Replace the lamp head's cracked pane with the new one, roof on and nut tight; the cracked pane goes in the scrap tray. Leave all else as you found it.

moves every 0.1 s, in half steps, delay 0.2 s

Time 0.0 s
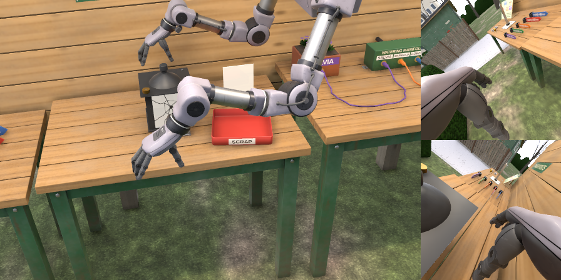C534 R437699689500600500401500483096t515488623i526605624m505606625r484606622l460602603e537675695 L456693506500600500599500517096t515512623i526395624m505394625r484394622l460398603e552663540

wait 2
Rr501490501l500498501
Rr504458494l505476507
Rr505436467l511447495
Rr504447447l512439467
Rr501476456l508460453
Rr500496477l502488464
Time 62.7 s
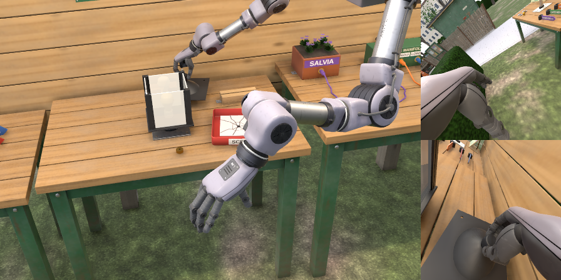C534 R461725710500600500406500534021t515529624i522565625m505564625r489540559l473538554e554637686 L497669435500600500593500536096t515512623i526395624m505394625r484394622l460398603e586639486

R472388486498492501500i498477491r500501498l500501498
R471392476500492500500
R469394464500492500500
R471406446498492501500
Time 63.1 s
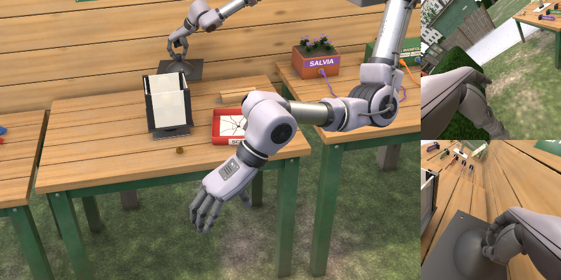C534 R457701709500600500404500528021t515529624i522565625m505564625r488541557l473539552e557622702 L497669435500600500593500536096t515512623i526395624m505394625r484394622l460398603e586639486

R473414431498492501500
R476430415499492498500
R479446408499492498500
R486460395500490500500
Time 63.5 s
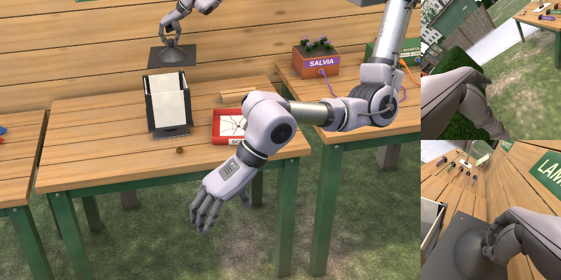C534 R451681698499600500403499523021t515529624i522565625m505564625r488542556l472539551e552607711 L497669435500600500593500536096t515512623i526395624m505394625r484394622l460398603e586639486

R490472394500490500500
R493486391500492500500
R495494390498492501500
R500506392498492501500
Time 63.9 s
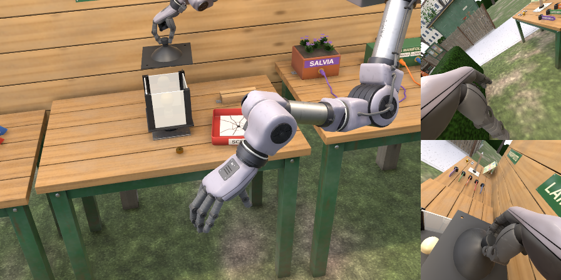C534 R448673677500600500401500516021t515529624i522565625m505564625r488542556l472539551e550620702 L497669435500600500593500536096t515512623i526395624m505394625r484394622l460398603e586639486

R501514403500492500500
R502520430500494500500
R502522461500496500500
R501520489
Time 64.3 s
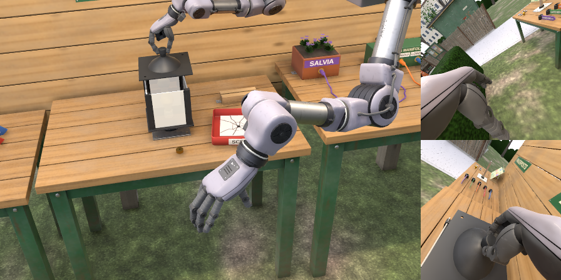C534 R448674654500600500401500511021t515529624i522565625m505564625r488542556l472539551e549641678 L497669435500600500593500536096t515512623i526395624m505394625r484394622l460398603e586639486

R499514498
R498504501
R499500503
hold
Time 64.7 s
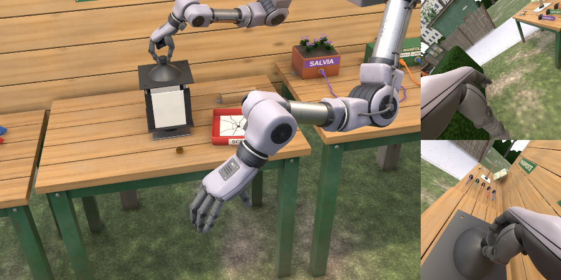C534 R448679649500600500400500509021t515529624i522565625m505564625r488542556l472539551e550645670 L497669435500600500593500536096t515512623i526395624m505394625r484394622l460398603e586639486

hold
R500496500
hold
R498498501500498500500
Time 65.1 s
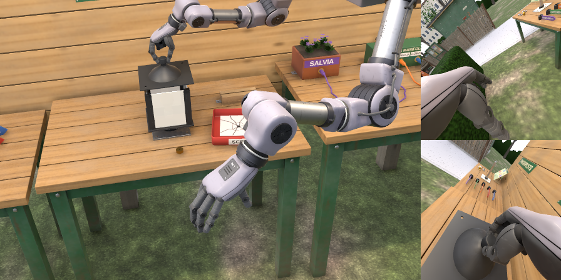C534 R448679649500600500400500509021t515529624i522565625m505564625r488542556l472539551e550645670 L497669435500600500593500536096t515512623i526395624m505394625r484394622l460398603e586639486

R497502499
R497504499500498500500
R497506499
R497506499
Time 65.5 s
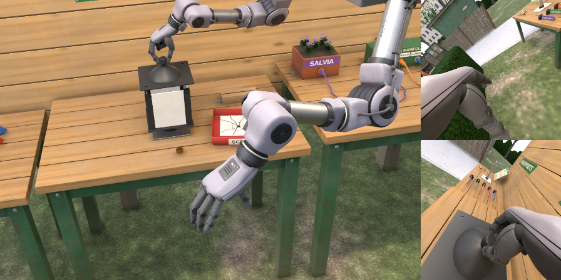C534 R448680649500600500400500508021t515529624i522565625m505564625r488542556l472539551e550645670 L497669435500600500593500536096t515512623i526395624m505394625r484394622l460398603e586639486

R500506500
R500506500
R500508500
R498506501
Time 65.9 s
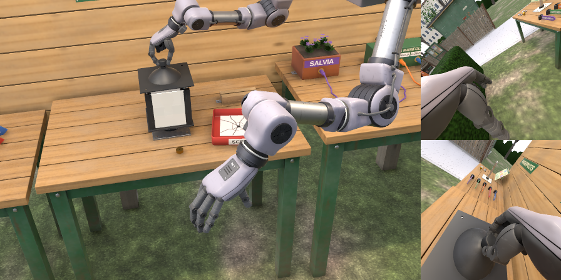C534 R448682649500600500400500508021t515529624i522565625m505564625r488542556l472539551e550646669 L497669435500600500593500536096t515512623i526395624m505394625r484394622l460398603e586639486

R498506501
R498506501
R500506500
R500506500
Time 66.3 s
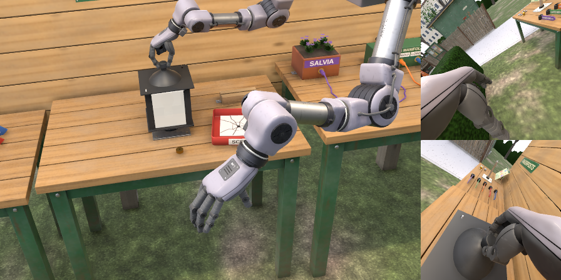C534 R448684649500600500400500508021t515529624i522565625m505564625r488542556l472539551e551646668 L497669435500600500593500536096t515512623i526395624m505394625r484394622l460398603e586639486

R500506500
R498504501
hold
hold
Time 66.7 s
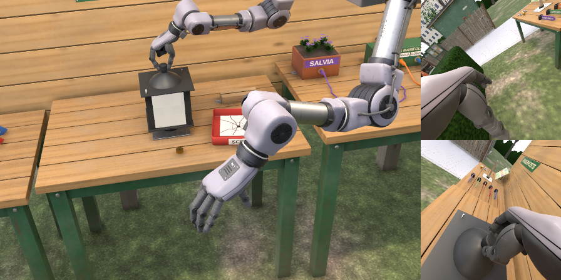C534 R448686649500600500400500508021t515529624i522565625m505564625r488542556l472539551e551647668 L497669435500600500593500536096t515512623i526395624m505394625r484394622l460398603e586639486

hold
R500500500t503522493i499488496m500489495
Rt500499500i500499500m500499500
Ri500501500m500501500
R500496500
R502480499t500501500i500501500m500501500
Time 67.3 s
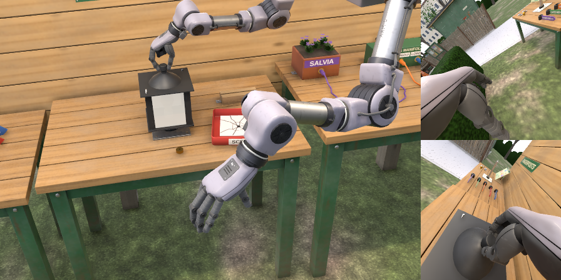C534 R448686649500600500400500508023t515527624i522566625m505564625r488542556l472539551e551647668 L497669435500600500593500536096t515512623i526395624m505394625r484394622l460398603e586639486

R499464498t500500499i500501500m500501500
R499464492500498500500t500496500i500505500m500504500r500500501
R499476479500496500500t500492500i501508500m500508500r500499505l500499504
R499498448500494500500t500491501i501509500m500510500l501498505
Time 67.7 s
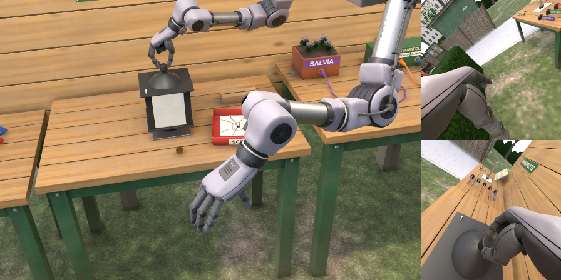C534 R448683649500600500400500508025t515526624i522567626m505566626r488542556l472539551e551646669 L497669435500600500593500536096t515512623i526395624m505394625r484394622l460398603e586639486

R498518420500490500500r500499505l501498505
R501538403500488500500t500497500i500502500r500499505l500499505
R503548402500488500500r500499505
R507556407500488500500
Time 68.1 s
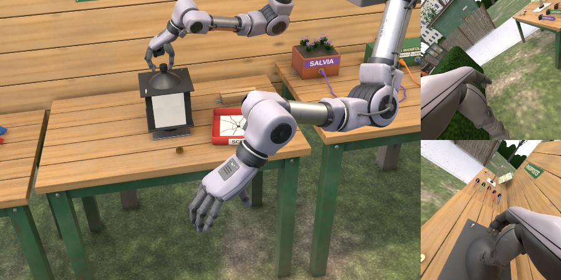C534 R448682636500600500400500502044t515517625i523577626m505576626r489541561l473537556e550650658 L497669435500600500593500536096t515512623i526395624m505394625r484394622l460398603e586639486

R510564410500490500500
R516574421500490500500r500500501
R521582430500490500500
R525590447500492500500
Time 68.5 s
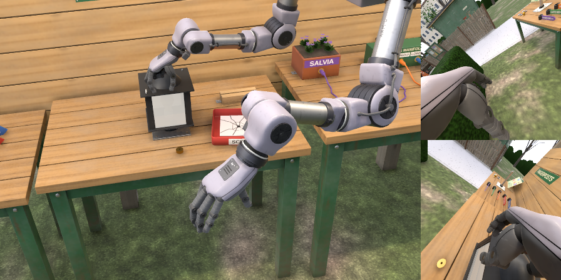C534 R449695617500600500400500494044t515517624i523576626m505577626r489540566l473537559e552653637 L497669435500600500593500536096t515512623i526395624m505394625r484394622l460398603e586639486

R527598461500492500500
R529604480498492501500
R530606494498494501500
R525604506501496502500
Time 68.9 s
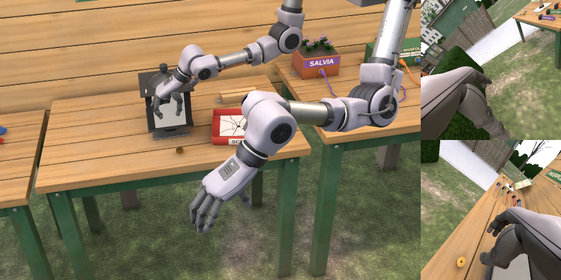C534 R454715606501600500401501487044t515517624i523576626m505577626r489540566l473537559e556654627 L497669435500600500593500536096t515512623i526395624m505394625r484394622l460398603e586639486

R520602510501496502500
R511580509
R504554505498498501500
R500526500
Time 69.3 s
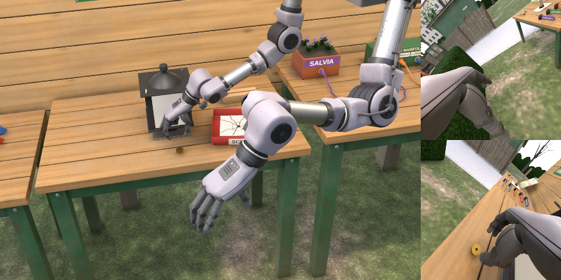C534 R460737607500600500401500484044t515517624i523576626m505577626r489540566l473537559e555654627 L497669435500600500593500536096t515512623i526395624m505394625r484394622l460398603e586639486

hold
hold
hold
R500500500
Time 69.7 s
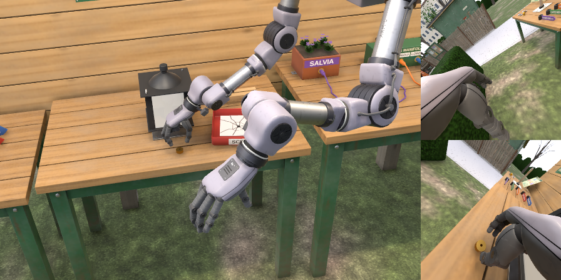C534 R460742607500600500401500483044t515517624i523576626m505577626r489540566l473537559e552653626 L497669435500600500593500536096t515512623i526395624m505394625r484394622l460398603e586639486

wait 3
R497508499t500503500i500496500m500496500
R497520497t500505500i499494500m500494500
R495530497
R497536499t500504500i499494500m500494500
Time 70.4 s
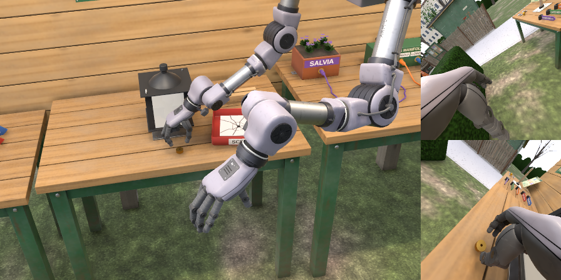C534 R460742607500600499401500483044t515517624i523576626m505576626r489540566l473537559e551653626 L497669435500600500593500536096t515512623i526395624m505394625r484394622l460398603e586639486

R497532499t500504500i499494500m500494500
R499522498i499494500m500494500
R502512499t500504500i499494500m500494500
Rt500504500i499494500m500494500
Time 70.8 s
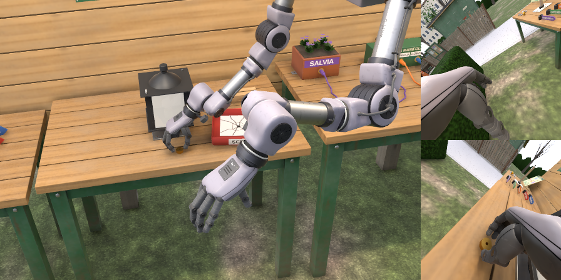C534 R459749607500600500401500483030t515523624i522568626m505568626r489540566l473537559e544651624 L497669435500600500593500536096t515512623i526395624m505394625r484394622l460398603e586639486

Rt500504500i499494500m500494500
Rt500499500i500499499m500494499
Rt501507498i500496498m500497498r500500499
Rt501515496i499494497m500496497r500500497l500501498
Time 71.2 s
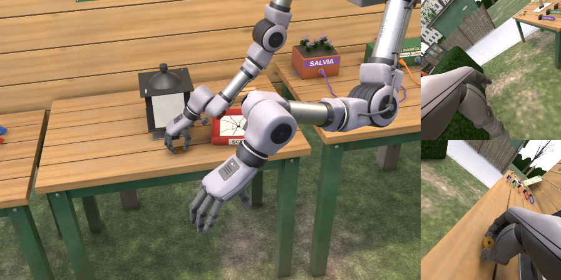C534 R459751606500600499401500483023t515525624i522563626m505562626r489540566l473537559e542650624 L497669435500600500593500536096t515512623i526395624m505394625r484394622l460398603e586639486

Rl500500497
Rr500500497
Rt502512497i499493498m500495498r500500497l500500498
Rl500500498
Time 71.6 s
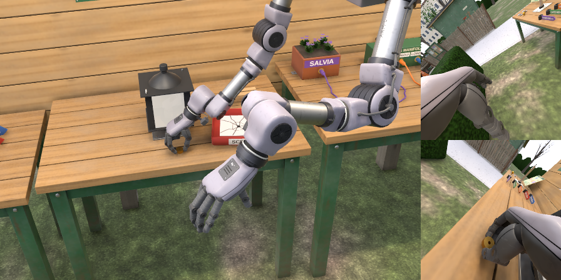C534 R459751606500600500401500483021t515526624i522562625m505561625r489540564l473538558e542650624 L497669435500600500593500536096t515512623i526395624m505394625r484394622l460398603e586639486

R498498501r500500497l500500498
R498486501
R497468497502498499500r500501497l500501498
R492444488502490499500
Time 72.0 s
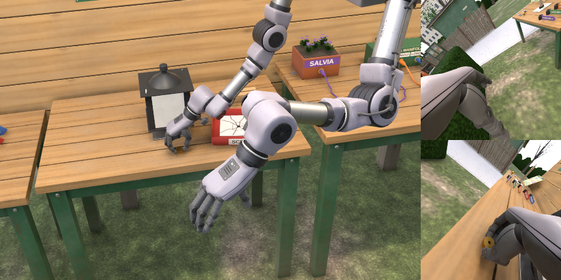C534 R459751606500600500401500483021t515526624i522562625m505561625r489540561l473538555e542650624 L497669435500600500593500536096t515512623i526395624m505394625r484394622l460398603e586639486

R483426480500482500500
R476412479500476500500t501514497i499492498m500494498r500501498l500501498
R473406482500472500500t501516496i499491497m500493497
R468404487500470500500t502517496i499490497m500492497r500501499
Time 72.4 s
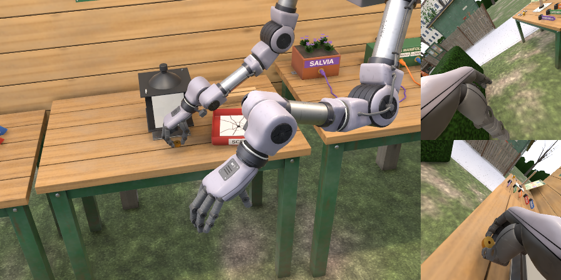C534 R458742605500600500402500479021t515526624i522562625m505561625r488541558l473538553e549652625 L497669435500600500593500536096t515512623i526395624m505394625r484394622l460398603e586639486

R463406498500468500500r500501499l500501499
R460406507500464500500
R459406516500460500500
R457412529499460498500
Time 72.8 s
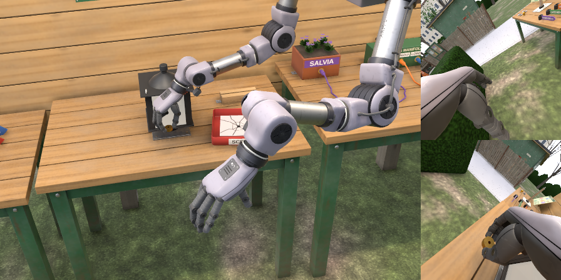C534 R451720602500600500410500456020t515526624i522562625m505561625r488542556l472539551e549653628 L497669435500600500593500536096t515512623i526395624m505394625r484394622l460398603e586639486

R455418543499458498500
R452428558500454500500
R455442568500452500500
R458456577499452498500
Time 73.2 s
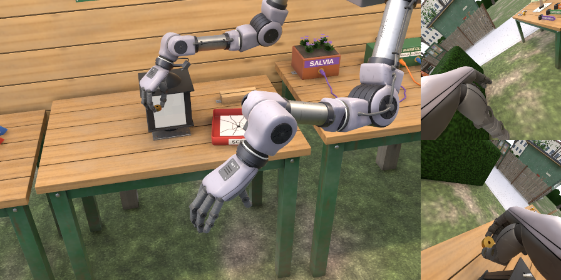C534 R443701607500600500427500431020t515526624i522562625m505561625r488543556l472540551e538649638 L497669435500600500593500536096t515512623i526395624m505394625r484394622l460398603e586639486

R462470576499454498500
R474486560500464500500
R486498539500476500500
R496502520
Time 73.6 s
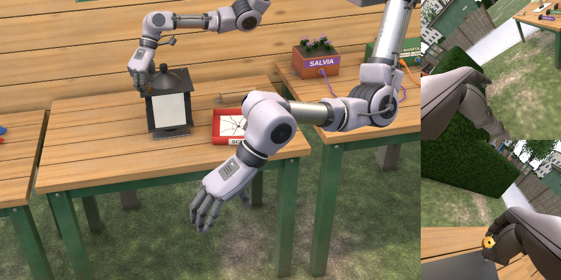C534 R434692622500600500456500410020t515526624i522562625m505561625r488543556l472540551e522640651 L497669435500600500593500536096t515512623i526395624m505394625r484394622l460398603e586639486

hold
hold
R500502500500500500500
hold
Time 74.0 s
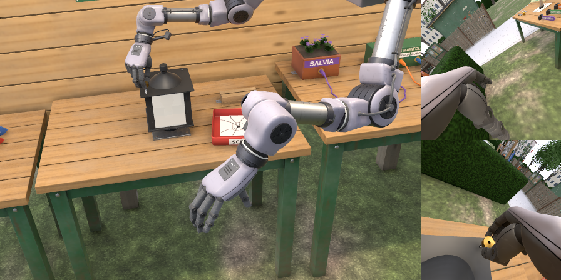C534 R432691627500600500466500406020t515526624i522562625m505561625r488543556l472540551e518636654 L497669435500600500593500536096t515512623i526395624m505394625r484394622l460398603e586639486

hold
hold
R499502498
R501508497
R502510499
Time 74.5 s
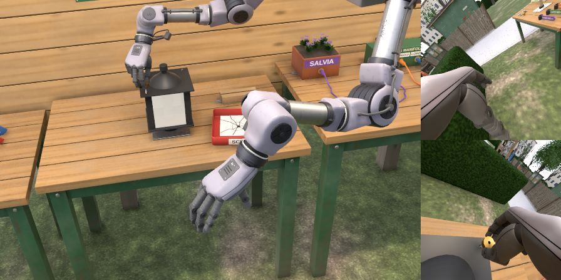C534 R432692627500600500466500406020t515526624i522562625m505561625r488543556l472540551e518636654 L497669435500600500593500536096t515512623i526395624m505394625r484394622l460398603e586639486

R500510500
R498510501
R500510500
R500510500
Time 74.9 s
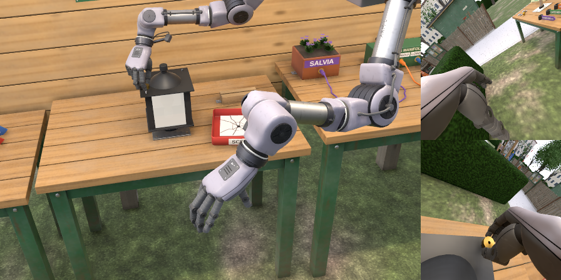C534 R432694627500600500466500406020t515526624i522562625m505561625r488543556l472540551e518636653 L497669435500600500593500536096t515512623i526395624m505394625r484394622l460398603e586639486

R500510500
R500508500
R500508500
R500506500
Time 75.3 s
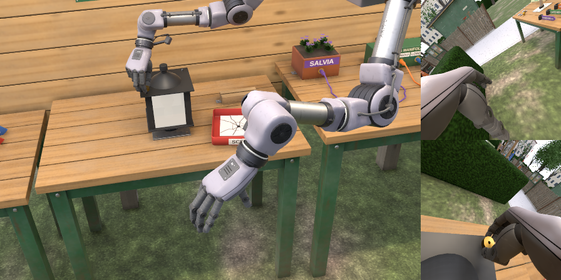C534 R432696627500600500466500406020t515526624i522562625m505561625r488543556l472540551e517636652 L497669435500600500593500536096t515512623i526395624m505394625r484394622l460398603e586639486

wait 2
R499500503t500509498i500495499m500497499
R499502504t500499500i500499500m500499500
Ri500501500m500501500
R500502506t500499500
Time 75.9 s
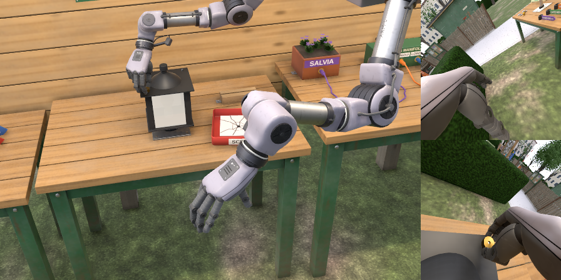C534 R432697627500600500466500406020t515526624i522562625m505561625r488543556l472540551e517636652 L497669435500600500593500536096t515512623i526395624m505394625r484394622l460398603e586639486

R505500515t500499500i500501500m500501500
R504500526m500501500
R482502535i500499499m500500499
R458502537
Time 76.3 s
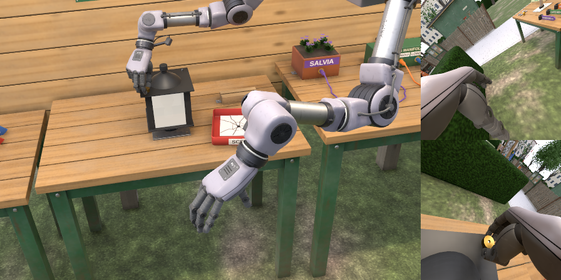C534 R433697628500600499466499406025t515525624i522566626m505564626r488543556l472540551e517636653 L497669435500600500593500536096t515512623i526395624m505394625r484394622l460398603e586639486

R458500512t500501500i499491498
R480500477i499490498
R514502455t500502500i500500499m500503500r500499504l500499503
R543502458i500503500r500498506l501498505
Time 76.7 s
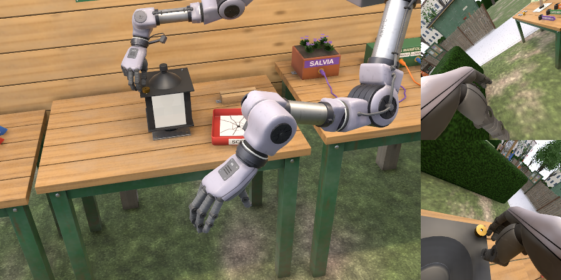C534 R427697633500600499465499406027t515524624i522568626m505564625r488543556l472540551e510630651 L497669435500600500593500536096t515512623i526395624m505394625r484394622l460398603e586639486

R559502463r500498508l501498507
R560502465
R547502488t504508499
R522500526
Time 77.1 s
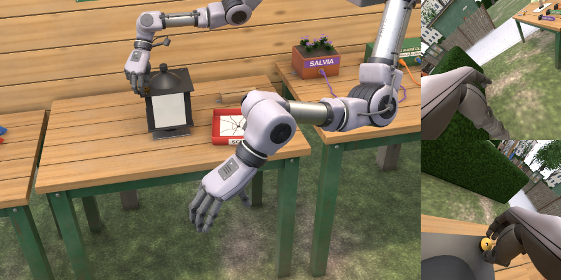C534 R433697625500600501466500406032t511520625i522567625m505567625r489541561l473538555e518637651 L497669435500600500594500535096t515512623i526395624m505394625r484394622l460398603e586639486

R487498549t500501500r500500501l500500501
R458500544r500500502
R437498538l500500501
R436498541
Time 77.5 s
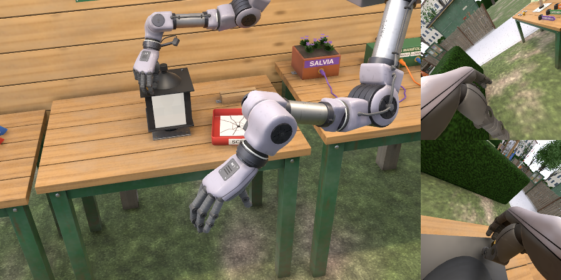C534 R439697627500600500466500406025t515527624i522567625m505567625r489540564l473538558e523639655 L497669435500600500593500536096t515512623i526395624m505394625r484394622l460398603e586639486

R456498513m500496499
R481500475i499493499m500499500
R514502453i500498500
R541502459i500500501m500501500
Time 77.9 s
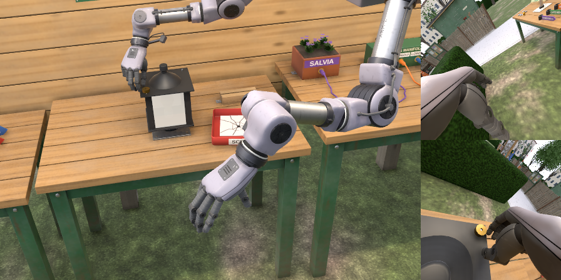C534 R426697633500600499465500406027t515526624i522568625m505567625r489540566l473538559e510630651 L497669435500600500593500535096t515512623i526395624m505394625r484394622l460398603e586639486

R559502463i500501500
R559502463
R547502488t505507499
R522500526t503506499
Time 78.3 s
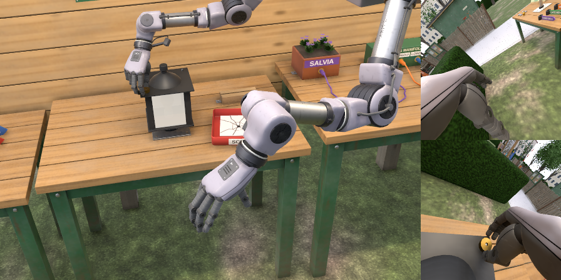C534 R433697625500600501466500406032t511520625i522567626m505567625r489540566l473538559e518637651 L497669436500600500594500535096t515512623i526395624m505394625r484394622l460398603e586639486

R485500549t501502500
R456500544
R439498539t499499500
R439498539m500494499
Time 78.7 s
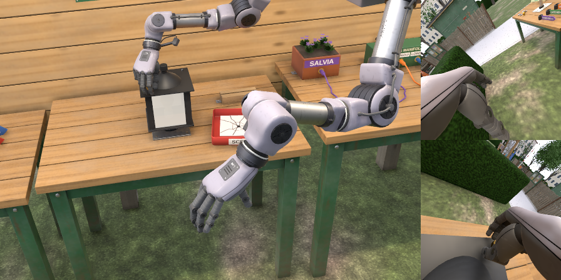C534 R438697628500600500466500406026t516527624i522567625m505569625r489540566l473538559e523639655 L498669435500600500593500536096t515512623i526395624m505394625r484394622l460398603e586639486

R455498511i499493499
R477500474i499491499m500499500
R514502455i500498500
R543502458
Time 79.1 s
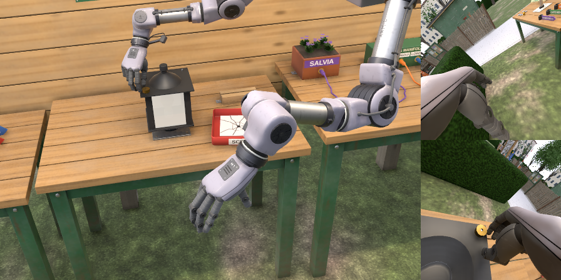C534 R427697633500600499465499406027t515526624i522569625m505567625r489540566l473538559e510630651 L497669435500600500593500536096t515512623i526395624m505394625r484394622l460398603e586639486

R561502462i500501500
R559502463i500501500
R547502488t505508500
R522500528
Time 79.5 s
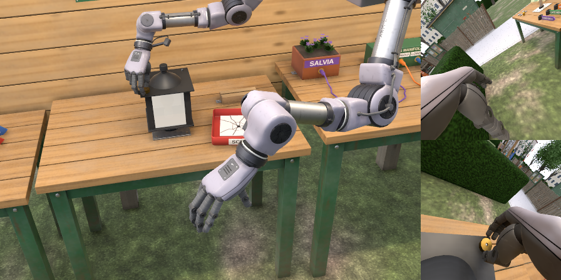C534 R433697625500600501466500406032t511520625i522567625m505567625r489540566l473538559e518637651 L497669436500600500594500535096t515512623i526395624m505394625r484394622l460398603e586639486

R486498551t501502500
R456500544t500499500
R439498537
R437498538m500493498
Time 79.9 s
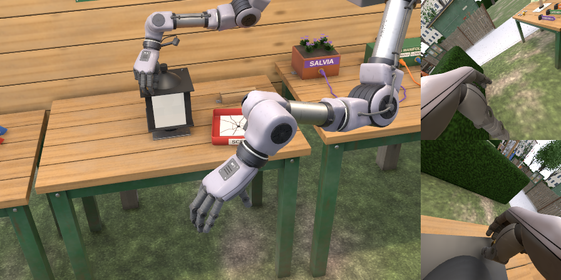C534 R439697627500600500466500406025t516527624i522567625m505567625r489540566l473538559e523639655 L497669435500600500593500536096t515512623i526395624m505394625r484394622l460398603e586639486

R451498512
R475500477i499492499m500499500
R492502469i500498500
Rm500501500
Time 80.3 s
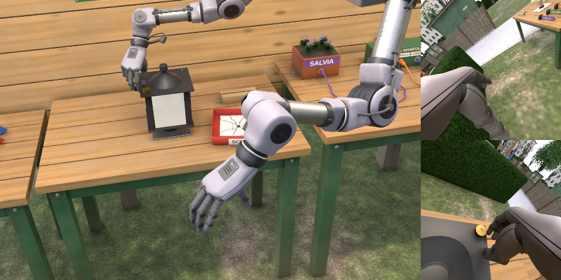C534 R427697633500600499466499406028t515526624i523570626m505567625r489540566l473538559e510629651 L497669435500600500593500536096t515512623i526395624m505394625r484394622l460398603e586639486

Ri500501500m500501500
hold
hold
hold
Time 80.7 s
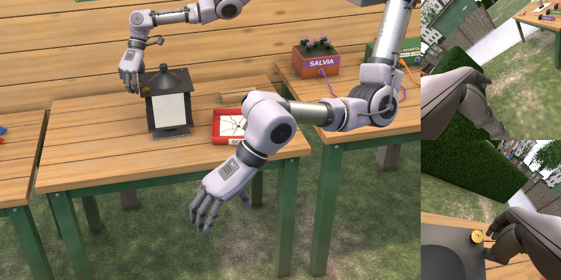C534 R425697629500600500466500406026t515526624i522567625m505567625r489540566l473538559e508629648 L497669435500600500593500536096t515512623i526395624m505394625r484394622l460398603e586639486

R523500486
R549500469
R564504459
R559502463t502503500
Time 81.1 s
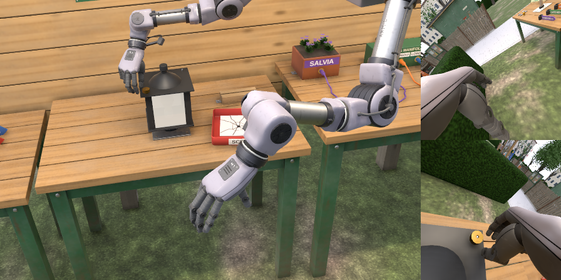C534 R426697628500600500466500406027t515526624i522567625m505567625r489540566l473538559e510631649 L497669435500600500593500536096t515512623i526395624m505394625r484394622l460398603e586639486

R545502489t504508499
R524500528t502506499
R487500551t500501500
R456500544
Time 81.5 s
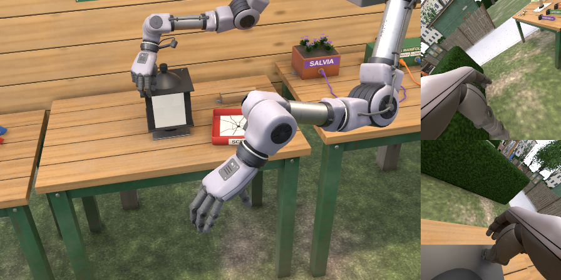C534 R438697622500600500466500406027t515525625i522567625m505567625r489540566l473538559e523640652 L498669435500600500593500536096t515512623i526395624m505394625r484394622l460398603e586639486

R437498538
R439498537m500493499
R453498511i499493499m500496499
R478500473i499491499m500499500
